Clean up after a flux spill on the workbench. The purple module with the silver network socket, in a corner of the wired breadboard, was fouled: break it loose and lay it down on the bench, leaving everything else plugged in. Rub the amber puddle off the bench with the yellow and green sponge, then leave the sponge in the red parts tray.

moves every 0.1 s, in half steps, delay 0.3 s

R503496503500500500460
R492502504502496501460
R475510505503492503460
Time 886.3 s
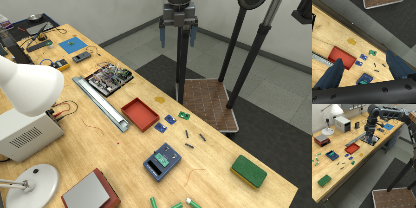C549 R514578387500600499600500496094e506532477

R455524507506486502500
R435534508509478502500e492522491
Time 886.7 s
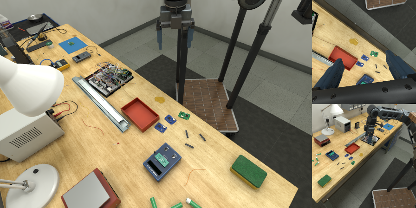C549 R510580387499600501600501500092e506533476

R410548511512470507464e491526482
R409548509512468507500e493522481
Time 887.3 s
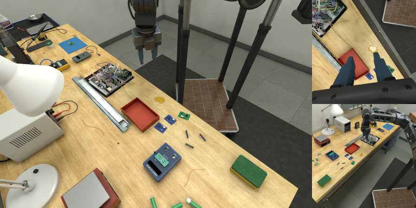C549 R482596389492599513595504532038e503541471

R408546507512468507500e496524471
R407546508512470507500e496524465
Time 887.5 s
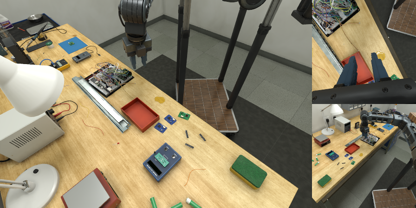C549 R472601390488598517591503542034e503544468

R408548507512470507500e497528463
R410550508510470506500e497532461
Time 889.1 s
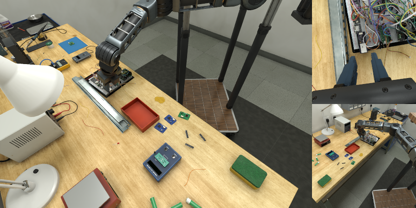C549 R434632394472593525566500575034e501561452

hold
hold
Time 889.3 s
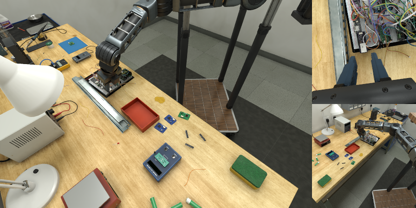C549 R434631394472593525566500575034e501561453

R500514503
R500532503500498500500
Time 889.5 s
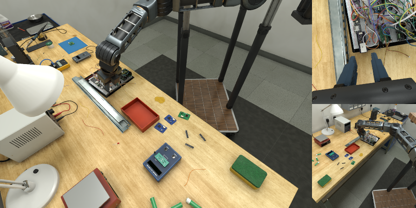C549 R434631394472593525566500575034e501561453

R499544504
R498546506500498500500
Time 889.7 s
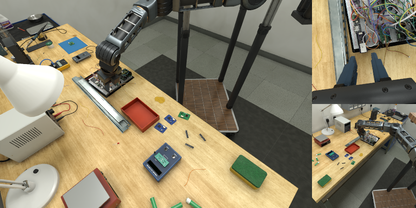C549 R434631394472593525566500575034e501561453

R492536509
R486518514499498502500
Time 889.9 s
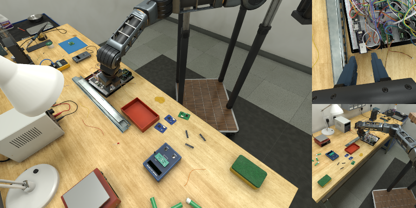C549 R434638394472593525566500575034e501565452

R485510518
R486508517
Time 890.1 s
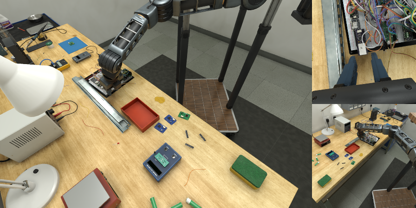C549 R433642395472593525565500576034e501567452

R492508509
R498510506
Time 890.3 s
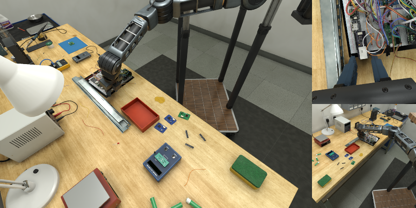C549 R431644396471593524565500576034e501569452

hold
hold
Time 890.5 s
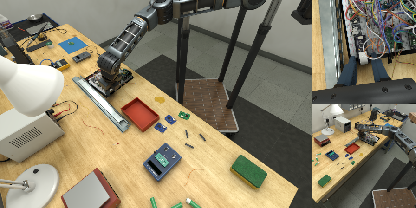C549 R430645397471593524565500576034e501570452

R502500501500500500466
hold
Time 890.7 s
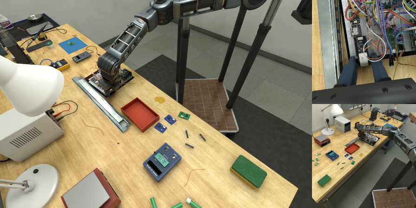C549 R429646398471593524565500576034e502570452

hold
hold
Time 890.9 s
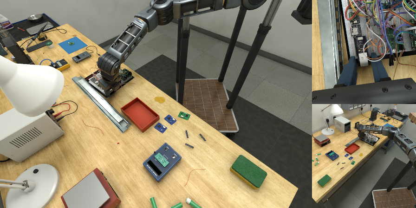C549 R429646398471593524565500576034e502570452

hold
hold
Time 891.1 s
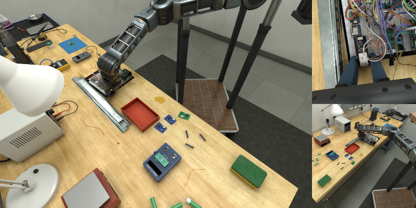C549 R429646398471593524565500576026e502570452

hold
hold
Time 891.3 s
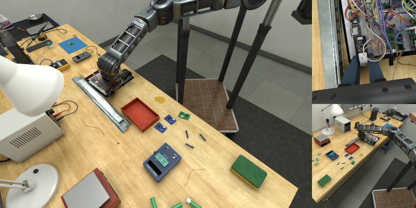C549 R429646398471593524565500576023e502570452

R502500501496500502500
R502498501492500506500
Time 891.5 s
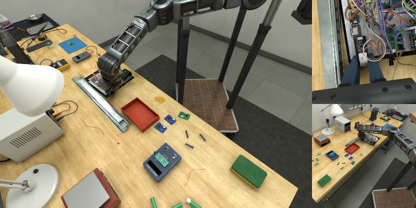C549 R429646398471593524565500576023e502570452

R502498501489500509500e497492529
R502498501488498508500
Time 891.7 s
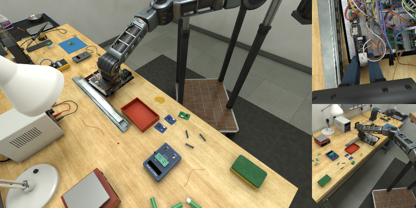C549 R429646398471593524565500576023e502570452

R502500504489498507500
R502498504491500505500
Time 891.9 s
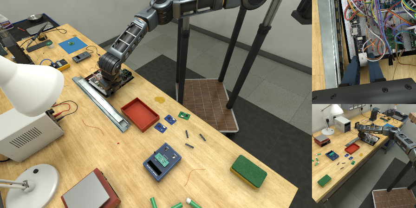C549 R429645397469592522565504576023e501570453

R502492504501502496500
R504486501512500489500
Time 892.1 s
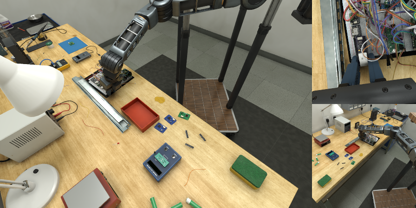C549 R429645397466592519564508576023e501569456

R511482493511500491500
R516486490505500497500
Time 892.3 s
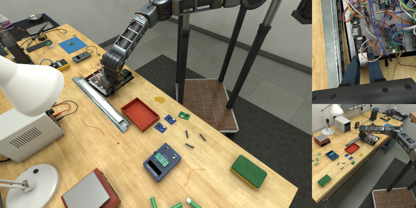C549 R429645398465592517564510576023e501569459

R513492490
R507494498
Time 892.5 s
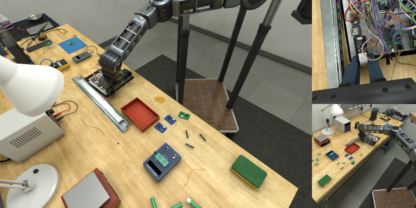C549 R430644397469593522565504576023e501569455

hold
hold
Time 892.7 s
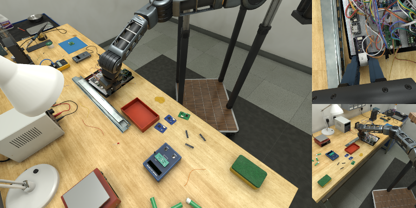C549 R432643396470593523565502576024e501568453

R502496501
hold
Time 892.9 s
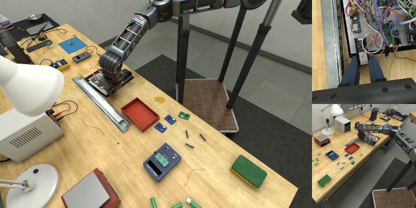C549 R432643396470593523565502576024e501568453

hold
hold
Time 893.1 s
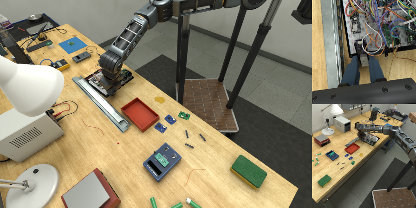C549 R432643396470593523565502576024e501568454

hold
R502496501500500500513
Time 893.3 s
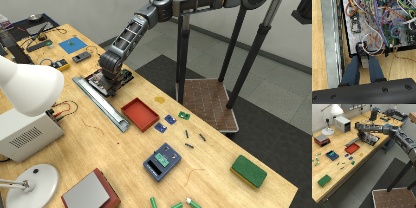C549 R432643396470593523565502576024e501568453

hold
hold
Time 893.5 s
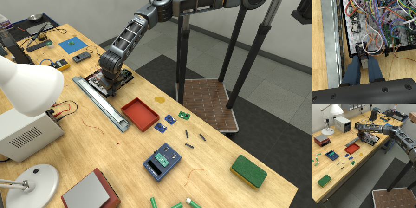C549 R432643396470593523565502576021e501568453

hold
hold
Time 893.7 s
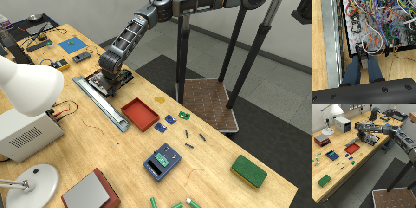C549 R432643396470593523565502576021e501568453

hold
R503498503
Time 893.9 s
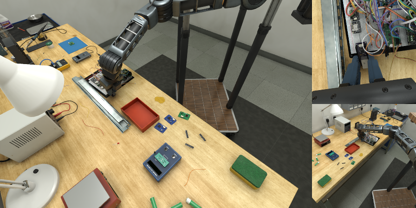C549 R432643396470593523565502576021e501568453

R502504501501502498500
R502510501503502497500
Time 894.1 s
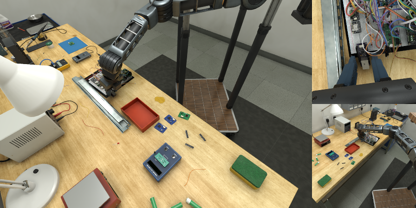C549 R432643396470593523565502576034e501568453

R503512500
R502510501
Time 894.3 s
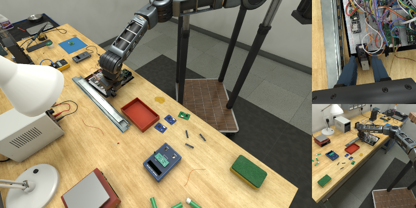C549 R432643396470593523565502576034e501568453

R502504501
hold
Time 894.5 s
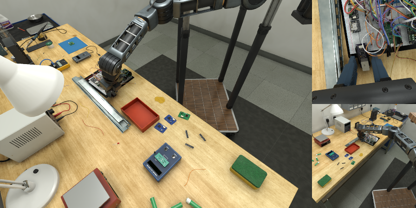C549 R432645396472593524565500576034e501569452

R502496501500500500466
hold
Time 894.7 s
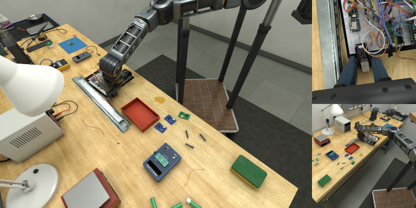C549 R432646396472593524565500576034e502570451

hold
hold
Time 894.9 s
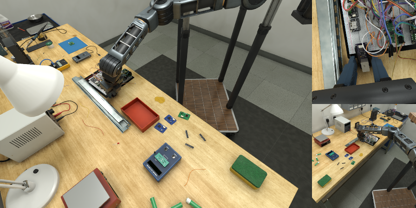C549 R432646395472593524565500576034e502570451

hold
hold
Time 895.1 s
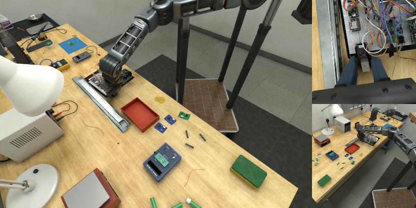C549 R432647395472593525565500576028e502570451

hold
hold
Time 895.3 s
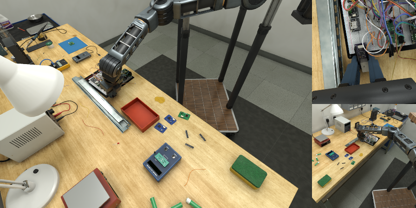C549 R432647395472593525565500576023e502570451

R507488498
R515482492498500499500
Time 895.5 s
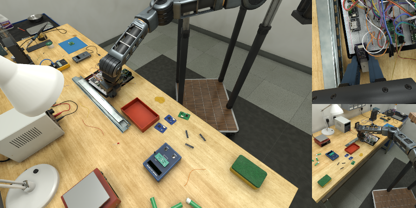C549 R432647395472593525565500576023e502570451

R524484484497500497500
R531492479492500494500
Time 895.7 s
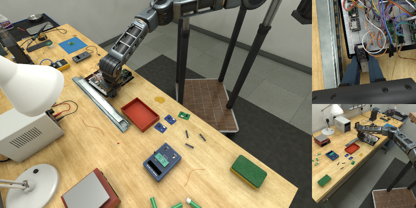C549 R432646395472593525565500576023e502570451

R531494479486500486500
R527498483481500479500
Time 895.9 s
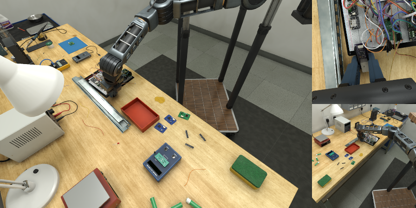C549 R434645393473593524565500576023e501569451

R524498484478498474500e501508508
R521498484478498474500
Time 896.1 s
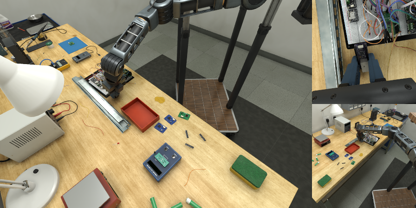C549 R437644391475595521565500576023e501569452

R521498484477500475500
R522502487480500478500
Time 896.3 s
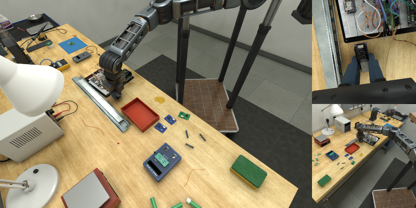C549 R439645390484598514565500576023e501570453

R515506492487500484500
R508510496494500492500
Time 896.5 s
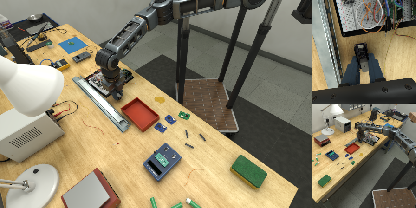C549 R441645387494600505565500576023e502571453

R506508500497500497500
R503502503497500500513
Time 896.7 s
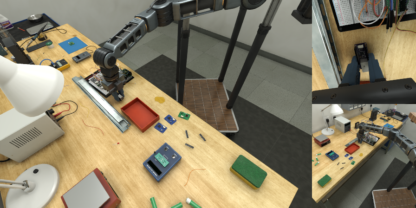C549 R444646386503600498565500576023e502575454

hold
hold
